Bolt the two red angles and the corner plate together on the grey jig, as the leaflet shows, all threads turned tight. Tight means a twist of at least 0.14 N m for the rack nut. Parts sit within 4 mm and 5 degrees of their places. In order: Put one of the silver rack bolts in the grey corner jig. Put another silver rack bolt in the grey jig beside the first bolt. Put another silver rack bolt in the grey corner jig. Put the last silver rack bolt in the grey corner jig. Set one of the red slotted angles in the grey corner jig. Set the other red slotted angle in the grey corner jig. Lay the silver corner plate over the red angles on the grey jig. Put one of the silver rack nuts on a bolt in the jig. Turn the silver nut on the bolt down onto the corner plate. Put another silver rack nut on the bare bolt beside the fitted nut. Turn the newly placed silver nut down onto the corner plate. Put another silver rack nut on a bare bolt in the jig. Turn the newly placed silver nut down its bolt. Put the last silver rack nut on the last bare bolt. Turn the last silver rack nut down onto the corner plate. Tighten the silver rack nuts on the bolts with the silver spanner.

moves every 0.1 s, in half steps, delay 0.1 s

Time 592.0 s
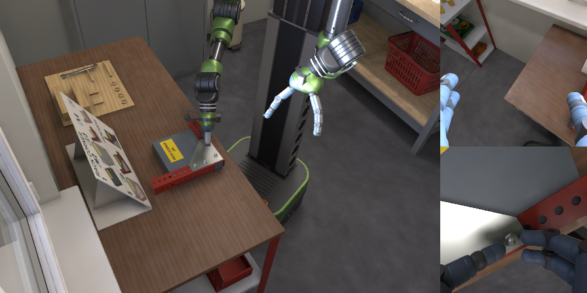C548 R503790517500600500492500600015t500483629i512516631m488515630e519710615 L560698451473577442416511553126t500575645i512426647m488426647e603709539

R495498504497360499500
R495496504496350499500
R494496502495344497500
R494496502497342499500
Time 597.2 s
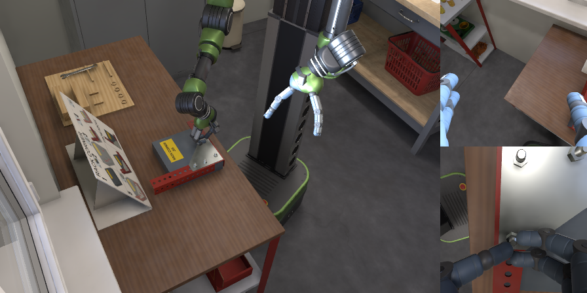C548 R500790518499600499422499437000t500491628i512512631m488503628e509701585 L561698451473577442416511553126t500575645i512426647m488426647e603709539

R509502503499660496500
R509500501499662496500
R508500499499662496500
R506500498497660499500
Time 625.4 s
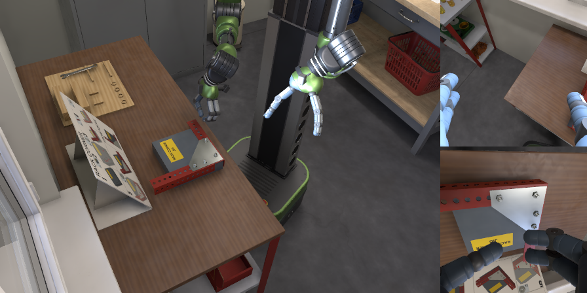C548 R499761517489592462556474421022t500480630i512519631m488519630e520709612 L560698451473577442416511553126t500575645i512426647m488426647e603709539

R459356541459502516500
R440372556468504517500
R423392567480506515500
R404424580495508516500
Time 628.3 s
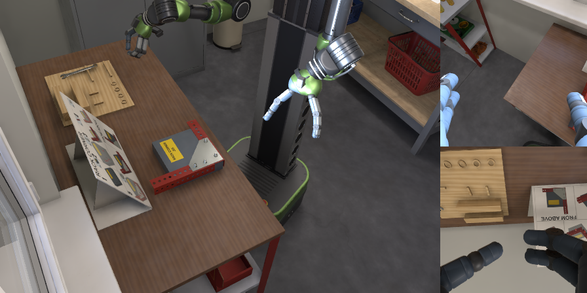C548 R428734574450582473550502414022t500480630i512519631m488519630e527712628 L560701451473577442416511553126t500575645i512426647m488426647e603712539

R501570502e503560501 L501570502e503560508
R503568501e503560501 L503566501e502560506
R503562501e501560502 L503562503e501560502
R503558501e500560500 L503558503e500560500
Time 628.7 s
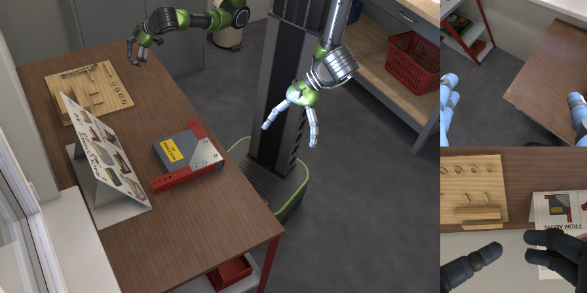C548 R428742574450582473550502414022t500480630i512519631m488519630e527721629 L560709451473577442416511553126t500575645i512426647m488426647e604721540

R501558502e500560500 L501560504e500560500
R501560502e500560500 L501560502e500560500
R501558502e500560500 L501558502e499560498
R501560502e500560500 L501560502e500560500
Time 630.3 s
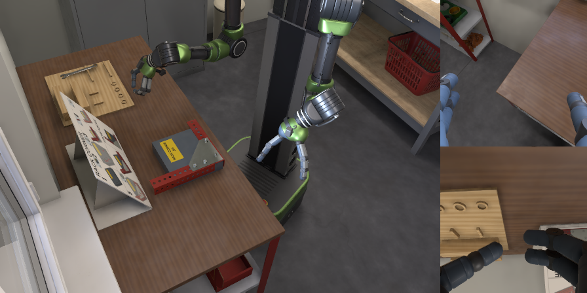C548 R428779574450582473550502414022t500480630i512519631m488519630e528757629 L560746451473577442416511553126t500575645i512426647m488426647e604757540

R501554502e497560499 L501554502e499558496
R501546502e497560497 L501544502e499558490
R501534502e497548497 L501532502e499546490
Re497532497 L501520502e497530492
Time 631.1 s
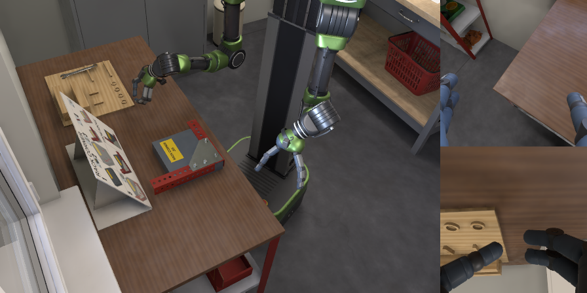C548 R428791574450582473550502414022t500480630i512519631m488519630e527770628 L560758451473577442416511553126t500575645i512426647m488426647e603769538

R490492509 L503500501
R477484520501500497500
R451478542504502492500
R423478561508502487500
R400484579512504485500
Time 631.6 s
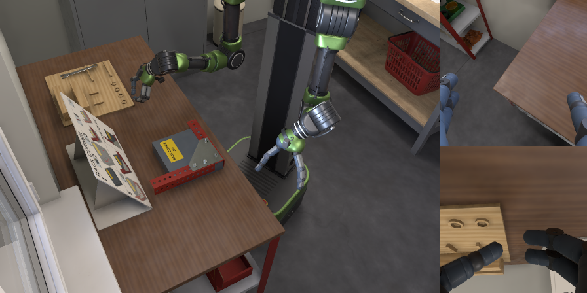C548 R425789576451583473550502414022t500480630i512519631m488519630e526770627 L560758451473577442416511553126t500575645i512426647m488426647e603769538

R388490590515504487500
R382494596516504491500
R383496598518506492500
R383496598518506492500
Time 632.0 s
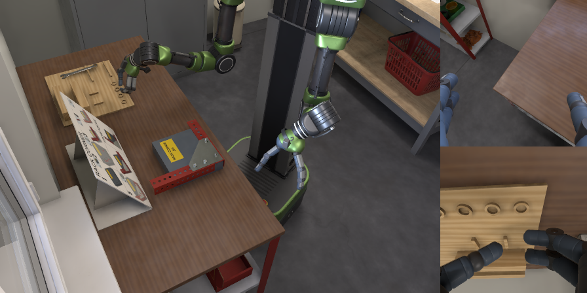C548 R410788588457588479549504413022t500480630i512519631m488519630e515770620 L560758451473577442416511553126t500575645i512426647m488426647e603769538

R383496598518506490500
R380496596518504484500
R380496596517504475500
R384496595516504465500
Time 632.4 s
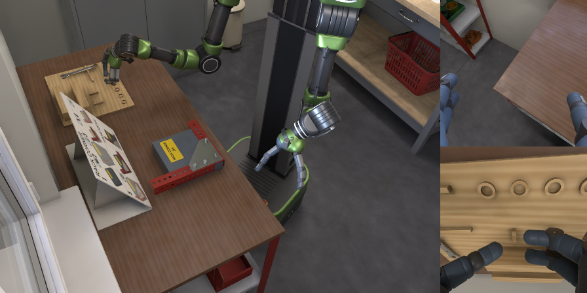C548 R392787602461591489547509412022t500480630i512519631m488519630e499768617 L560758451473577442416511553126t500575645i512426647m488426647e603769539

R387496592513504458500
R392498586512504454500
R397500583512502452500
R402506579512502454500
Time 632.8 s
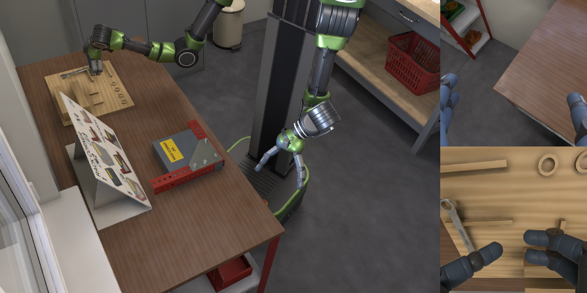C548 R374788616480598496547506412022t500480630i512519631m488519630e475758616 L560758451473577442416511553126t500575645i512426647m488426647e603769539

R405514576511502458500
R424524563510502467500
R446530547508502479500
R471528528504500488500
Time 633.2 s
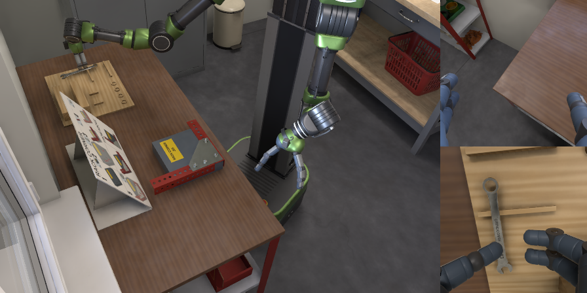C548 R359790628503600503547501412022t500480630i512519631m488519630e452740618 L560758451473577442416511553126t500575645i512426647m488426647e603769539

hold
hold
hold
hold
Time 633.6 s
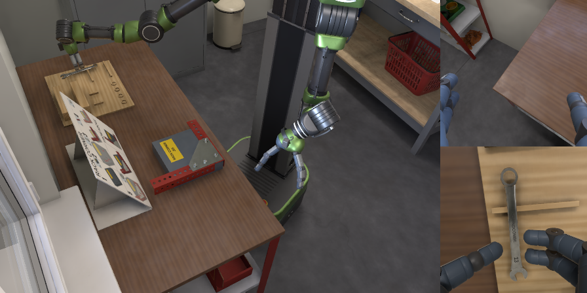C548 R355793631509599504547500412022t500480630i512519631m488519630e445732619 L560758451473577442416511553126t500575645i512426647m488426647e603769539

hold
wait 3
R506496498
hold
hold
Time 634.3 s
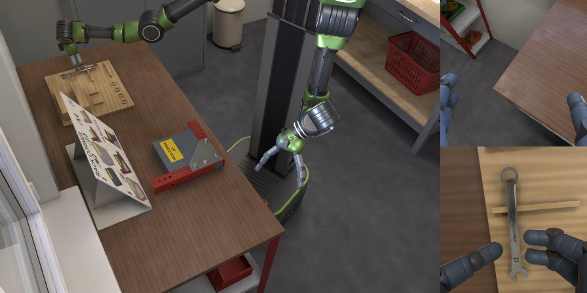C548 R355794631509600505547500412022t500480630i512519631m488519630e445732619 L560758451473577442416511553126t500575645i512426647m488426647e603769539

hold
R504510499
R504522499
R504536499
R502544499
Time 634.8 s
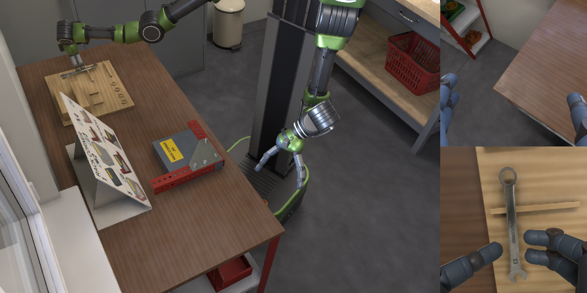C548 R356795631509600504547500412022t500480630i512519631m488519630e445732618 L560758451473577442416511553126t500575645i512426647m488426647e603769539

R502542499
R504536499
R504524501
hold
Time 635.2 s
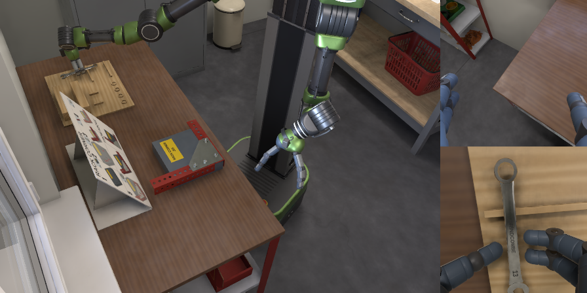C548 R356801631509599505547500412022t500480630i512519631m488519630e444731618 L560758451473577442416511553126t500575645i512426647m488426647e603769539

hold
hold
hold
Rt500505500i500495500m500495500
hold
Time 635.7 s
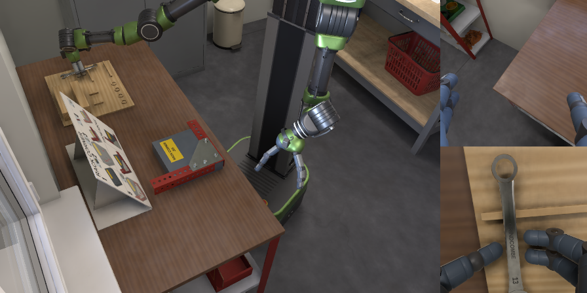C548 R356803631509600505547500412022t500480630i512519631m488519630e444730618 L560758451473577442416511553126t500575645i512426647m488426647e603769539

Rt500505500i500494500m500495500
Rt500505500i500494500m500495500
Rt500505500i500494500m500495500
Rt500501500i500499499m500499500
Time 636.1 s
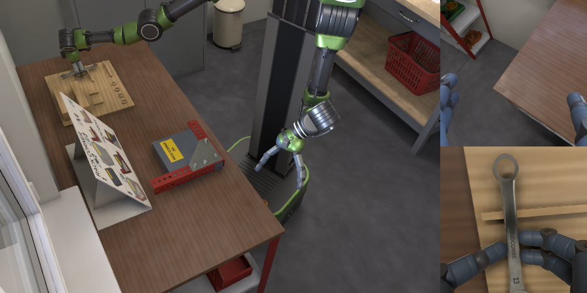C548 R356803631509600505547500412010t500485630i512513632m488513631e444730618 L560758451473577442416511553126t500575645i512426647m488426647e603769539

Rt500506496i500496497m500497498
Rt500511492i500492494m500493495
Rt500515489i500488493m500489493
hold
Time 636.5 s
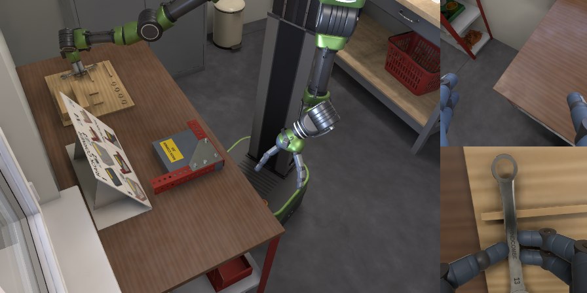C548 R356803631509600504547500412008t500487629i512512630m488512630e444730618 L560758451473577442416511553126t500575645i512426647m488426647e603769539

Rt500513492
Rt500508497m500490495
Rt500509495
hold
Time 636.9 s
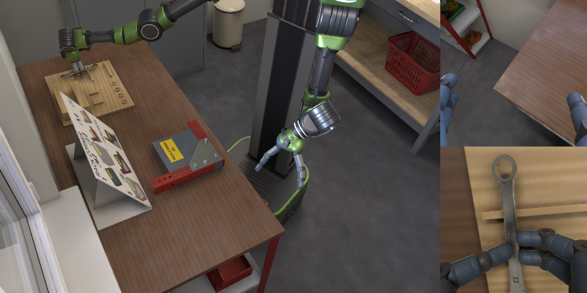C548 R356803631508600505547500412003t500491626i512511630m488511629e444730618 L560758451473577442416511553126t500575645i512426647m488426647e603769539

hold
R503498501
hold
hold
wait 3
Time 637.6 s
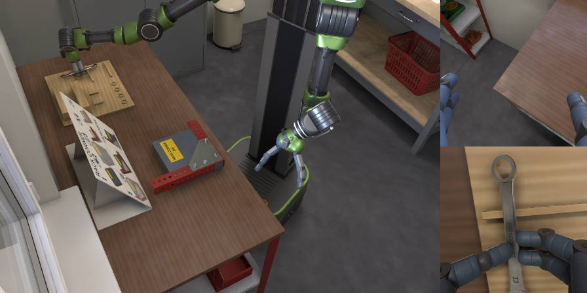C548 R356803631509600505547500412003t500490626i512511630m488511629e444730618 L560758451473577442416511553126t500575645i512426647m488426647e603769539

hold
hold
hold
Rt500505497i500495496m500495497
Rt500496501i500503499m500503500
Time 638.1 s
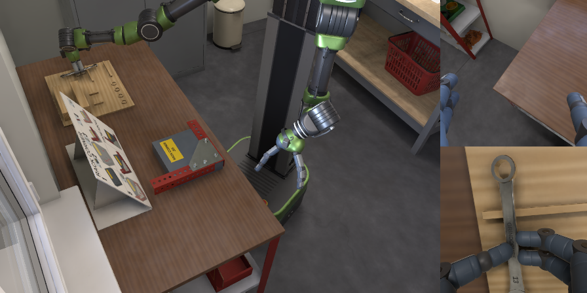C548 R356803631508600504547500412003t500490626i512511630m488511629e444730618 L560758451473577442416511553126t500575645i512426647m488426647e603769539

Rt500490503i500508500m500508501
Rt500489503i500509501m500508501
Rt500490503m500506501
Rt500496502i500503501
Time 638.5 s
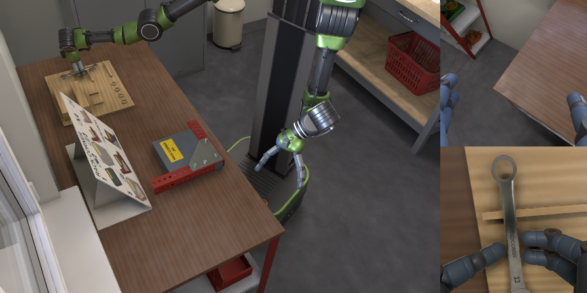C548 R356803631509600505547500412019t500481629i512518630m488518630e444730618 L560758451473577442416511553126t500575645i512426647m488426647e603769539

Rt500500501m500501500
Rt500501500
Ri500499500
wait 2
R507498502496498499500
R511500503491496499500
R515502506
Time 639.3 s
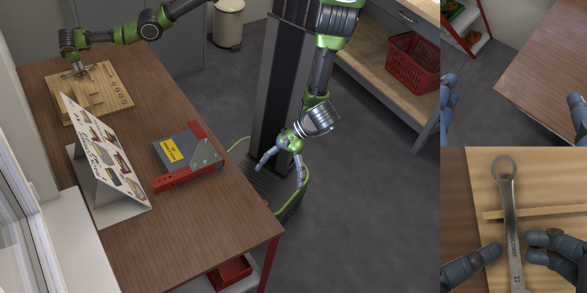C548 R356803631509600504547500412022t500479630i512519630m488519630e444730618 L560758451473577442416511553126t500575645i512426647m488426647e603769539

R516504505494498500500
hold
R509500503
hold
